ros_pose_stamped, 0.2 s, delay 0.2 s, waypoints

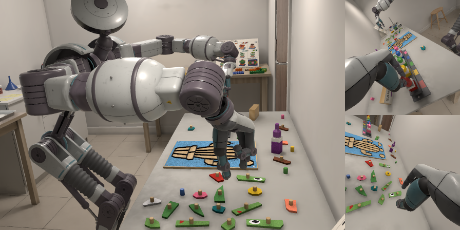R 743 -675 193, 0 0 -100, 62 78 0, 25, tips 21 26 154, 23 89 155, 9 54 93. L 673 346 128, 1 -7 -100, 1 100 -7, 0, tips 20 -44 152, 26 -71 154, 8 -56 79. Base. Camera 766 -1417 557, -21 93 -29, 98 20 -8
right_pose: {position: {x: 0.7427, y: -0.6751, z: 0.1931}, orientation: {x: 0.330, y: 0.944, z: 0.002, w: 0.001}}
right_gripper: {position: 0.0251}
right_thumb: {thumb_x: 0.0212, thumb_y: 0.0262, thumb_z: 0.1535}
right_index: {index_x: 0.0225, index_y: 0.0894, index_z: 0.1546}
right_middle: {middle_x: 0.0086, middle_y: 0.0540, middle_z: 0.0928}
left_pose: {position: {x: 0.6735, y: 0.3458, z: 0.1281}, orientation: {x: 0.007, y: 0.999, z: -0.037, w: 0.005}}
left_gripper: {position: 0.0000}
left_thumb: {thumb_x: 0.0198, thumb_y: -0.0443, thumb_z: 0.1524}
left_index: {index_x: 0.0260, index_y: -0.0710, index_z: 0.1545}
left_middle: {middle_x: 0.0085, middle_y: -0.0563, middle_z: 0.0785}
base: {forward: 0.0000, left: 0.0000, turn_left: 0.000}

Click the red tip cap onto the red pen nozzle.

right_pose: {position: {x: 0.7429, y: -0.6751, z: 0.1939}, orientation: {x: 0.331, y: 0.944, z: 0.004, w: 0.000}}
right_gripper: {position: 0.0258}
right_thumb: {thumb_x: 0.0202, thumb_y: 0.0260, thumb_z: 0.1525}
right_index: {index_x: 0.0231, index_y: 0.0892, index_z: 0.1546}
right_middle: {middle_x: 0.0084, middle_y: 0.0543, middle_z: 0.0921}
left_pose: {position: {x: 0.6738, y: 0.3464, z: 0.1173}, orientation: {x: 0.007, y: 0.999, z: -0.032, w: 0.002}}
left_gripper: {position: 0.0006}
left_thumb: {thumb_x: 0.0285, thumb_y: -0.0714, thumb_z: 0.1413}
left_index: {index_x: 0.0292, index_y: -0.0434, index_z: 0.1425}
left_middle: {middle_x: 0.0085, middle_y: -0.0563, middle_z: 0.0784}
base: {forward: 0.0003, left: 0.0003, turn_left: 0.000}
